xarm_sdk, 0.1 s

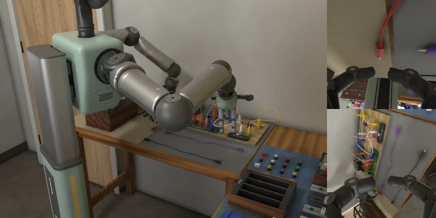R 478 -349 283, 55 44 -71, -48 -52 -70, 16, tips 0 -18 129, 23 102 130, 0 16 131, -23 102 129. L 436 148 35, -54 -5 -84, 20 -98 -7, 17, tips 0 18 129, 23 -103 129, 0 -16 130, -23 -103 129. Base. Camera -449 -1267 849, 51 76 -40, 82 -56 -3
right.set_servo_cartesian([477.8, -349.0, 283.0, -135.1, -4.3, -46.9])
right.set_gripper_position(108)
right.move_thumb(0.0, -17.6, 129.0)
right.move_index(23.0, 101.7, 130.0)
right.move_middle(0.0, 16.2, 130.8)
right.move_ring(-23.0, 102.4, 129.0)
left.set_servo_cartesian([436.4, 148.1, 35.0, -175.4, 32.7, 14.1])
left.set_gripper_position(112)
left.move_thumb(0.0, 18.0, 128.9)
left.move_index(23.0, -102.7, 129.2)
left.move_middle(0.0, -16.4, 130.4)
left.move_ring(-23.0, -102.5, 129.0)
base.move(0.0, 0.0, 0.0)

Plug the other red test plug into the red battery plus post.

right.set_servo_cartesian([477.9, -349.1, 282.9, -135.1, -4.3, -46.9])
right.set_gripper_position(105)
right.move_thumb(0.0, -17.7, 128.8)
right.move_index(23.0, 102.7, 129.4)
right.move_middle(0.0, 16.6, 131.2)
right.move_ring(-23.0, 102.4, 128.9)
left.set_servo_cartesian([436.0, 149.0, 21.7, -175.3, 32.7, 13.8])
left.set_gripper_position(114)
left.move_thumb(0.0, 17.9, 128.9)
left.move_index(23.0, -102.9, 129.1)
left.move_middle(0.0, -16.2, 130.3)
left.move_ring(-23.0, -102.8, 128.8)
base.move(0.0, -0.1, 0.0)
